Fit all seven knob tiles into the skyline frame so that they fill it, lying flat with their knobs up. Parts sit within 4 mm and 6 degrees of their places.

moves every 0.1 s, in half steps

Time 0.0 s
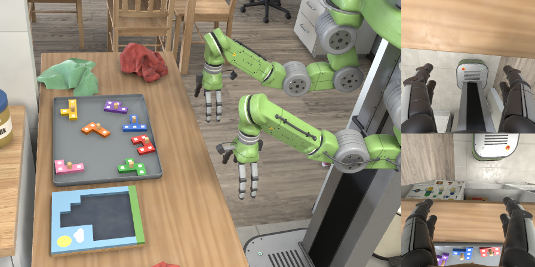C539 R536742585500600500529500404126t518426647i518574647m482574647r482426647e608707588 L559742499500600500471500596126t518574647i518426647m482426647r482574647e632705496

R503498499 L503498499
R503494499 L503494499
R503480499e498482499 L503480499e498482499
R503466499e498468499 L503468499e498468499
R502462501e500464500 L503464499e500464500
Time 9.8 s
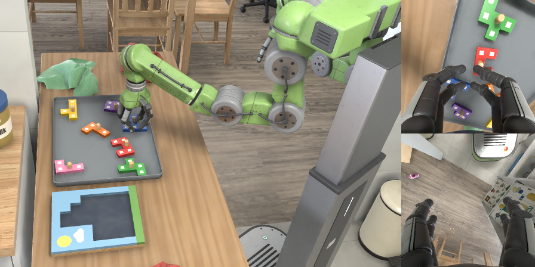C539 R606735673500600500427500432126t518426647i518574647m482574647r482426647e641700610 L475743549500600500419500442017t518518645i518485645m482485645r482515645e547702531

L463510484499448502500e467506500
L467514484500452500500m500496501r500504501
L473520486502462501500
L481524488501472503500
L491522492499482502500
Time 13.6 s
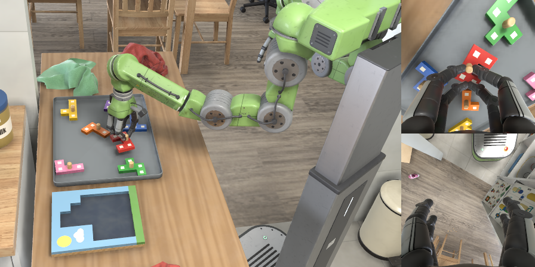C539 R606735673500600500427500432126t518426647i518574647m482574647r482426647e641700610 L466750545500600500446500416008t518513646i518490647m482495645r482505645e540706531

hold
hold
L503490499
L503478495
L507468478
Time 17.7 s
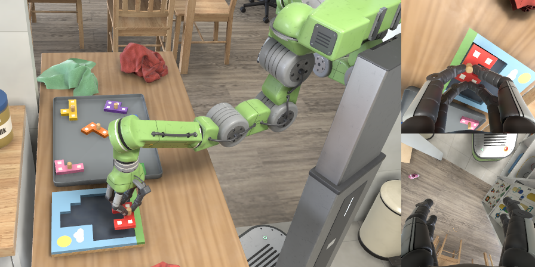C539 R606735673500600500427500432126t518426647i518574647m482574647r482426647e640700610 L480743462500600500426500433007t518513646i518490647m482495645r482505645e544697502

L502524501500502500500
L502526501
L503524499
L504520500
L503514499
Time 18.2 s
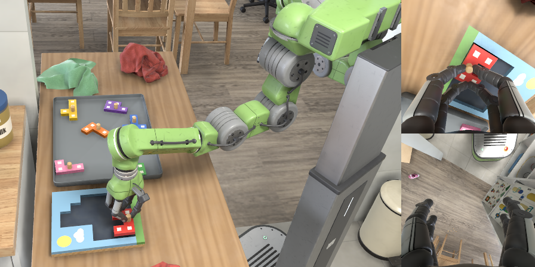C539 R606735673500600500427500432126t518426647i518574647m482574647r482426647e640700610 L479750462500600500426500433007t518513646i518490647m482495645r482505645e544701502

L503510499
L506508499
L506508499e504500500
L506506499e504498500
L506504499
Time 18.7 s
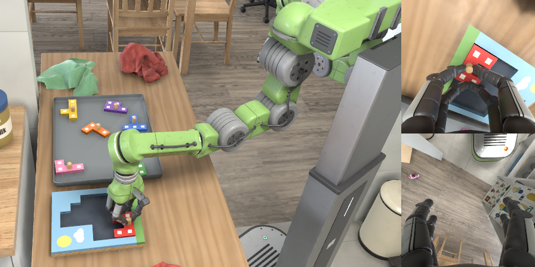C539 R606735673500600500427500432126t518426647i518574647m482574647r482426647e640700610 L480753462500600500426500433007t518513646i518490647m482495645r482505645e544701502

hold
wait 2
L503500499t500490496i500514494m500511494r500489494
Lt500499500i500501500m500501500r500499500
Lt500501500i500499500m500499500r500501500
Lt500502500i500499500m500499500r500501500
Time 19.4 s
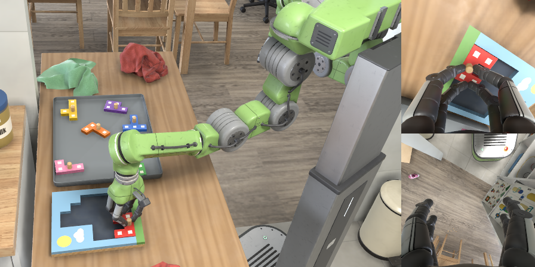C539 R606735673500600500427500432126t518426647i518574647m482574647r482426647e640700610 L480753462500600500426500433011t518515647i518488647m482493646r482507646e545702502

Lt500502499i500498499m500498499r500502499
L503498499t500502500i500498500m500498500r500502500
Lt500505500i500494500m500491501r500508501
Lt500503500i500495500m500491501r500509501
Lt500499500i500498500m500494501r500506501
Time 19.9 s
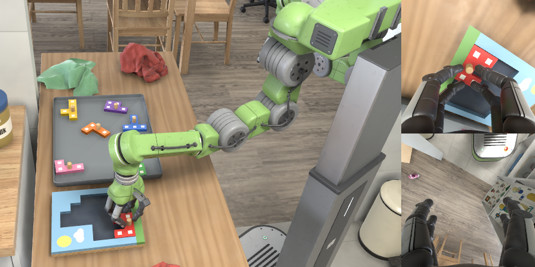C539 R606735673500600500427500432126t518426647i518574647m482574647r482426647e640700610 L480753461500600500426500433021t518520646i518483647m482485646r482514646e545702502

L503490499t500502500i500495500m500492501r500508501
L503480499
L498470511500498500500m500495500
L492460528502494501500r500503500
L479460556500486500500
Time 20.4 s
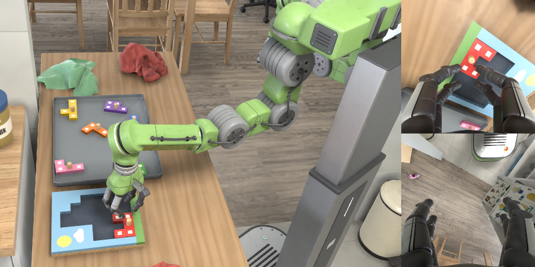C539 R606735673500600500427500432126t518426647i518574647m482574647r482426647e640700610 L478746465500600500428500431027t518521646i518479647m482479646r482521647e544699503

L469472584500476500500
L460482605500472500500
L455490613500470500500
L454494615502468501500
L455498613502468501500
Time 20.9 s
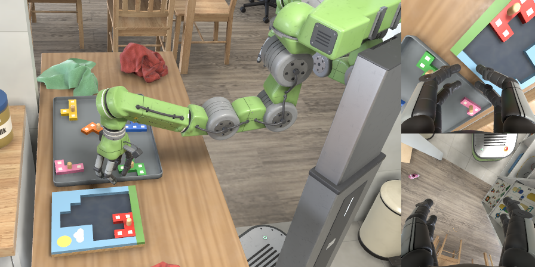C539 R606735673500600500427500432126t518426647i518574647m482574647r482426647e640700610 L466743495500600500450500414027t518522646i518479647m482479646r482521647e539700512

L455498613502468501500
L456498616502468501500
L456498616502468501500
L454498615502470501500
L455498613502470501500
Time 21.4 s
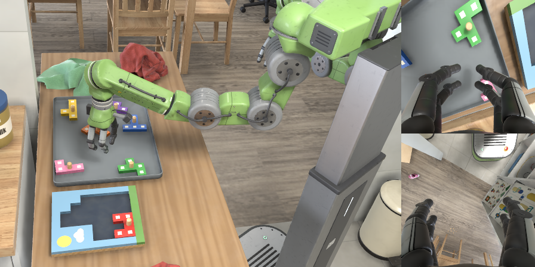C539 R606735673500600500427500432126t518426647i518574647m482574647r482426647e641700610 L453743526500600499477499403027t518522646i518479647m482479646r482521647e529701524

L458498613502468501500
L459500611502468501500e457484551
L459504607501470503500
L465510594501474503500
L471514576502480504500
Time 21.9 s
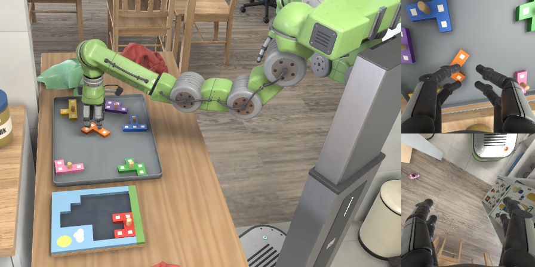C539 R606735673500600500427500432126t518426647i518574647m482574647r482426647e641700610 L442745554501600499505499400027t518522646i518479647m482479646r482521647e517697537

L483518550503486502500
L491520525503492502500
L497518508
L500510500501500503500
hold
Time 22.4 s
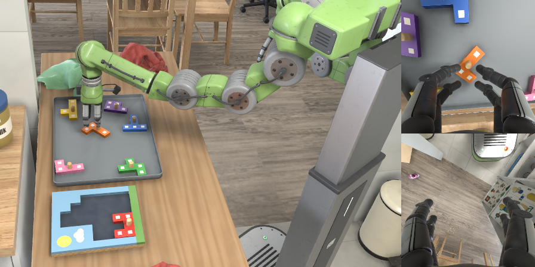C539 R606735673500600500427500432126t518426647i518574647m482574647r482426647e641700610 L440750560500600500510500400027t518522646i518479647m482479646r482521647e514697541

hold
L503498499
hold
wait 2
L503506499t500495500i500506500m500505500r500495500
L503512499
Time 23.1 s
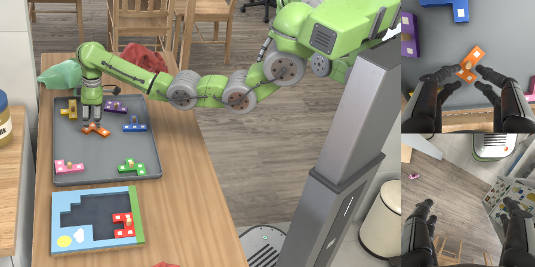C539 R606735673500600500427500432126t518426647i518574647m482574647r482426647e641700610 L440751560500600500510500400023t518519646i518481647m482481646r482520647e514698541

L503518499r500495500
L501520498t500495500i500506500m500505500r500495500
L501516498t500495500i500506500m500505500r500495500
L501508498i500506500r500495500
Lt500500501i500501499m500505500r500494500
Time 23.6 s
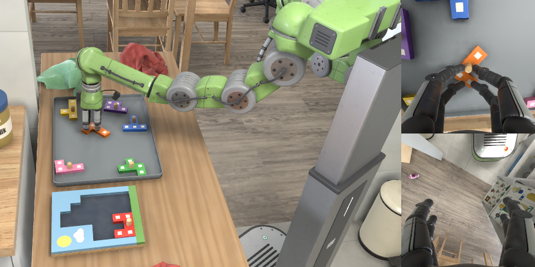C539 R606735673500600500427500432126t518426647i518574647m482574647r482426647e641700610 L440755560500600500510500400011t518514647i518487648m482487646r482513647e514699540

Lt500501500i500501499m500505500r500494500
Lm500505500r500494500
Lm500505500r500494500
L503498499m500505500
Lt500492497i500510496m500508496r500491495
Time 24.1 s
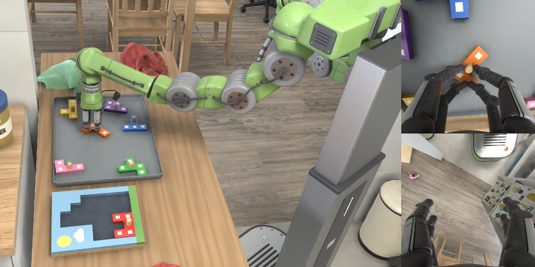C539 R606735673500600500427500432126t518426647i518574647m482574647r482426647e641700610 L440756560500600500510500400012t518515647i518487647m482493647r482506648e514699540

Lt500485494i500520491m500517490r500482489
Lt500481491i500527486m500524485r500475484
hold
hold
L503492499t500482492
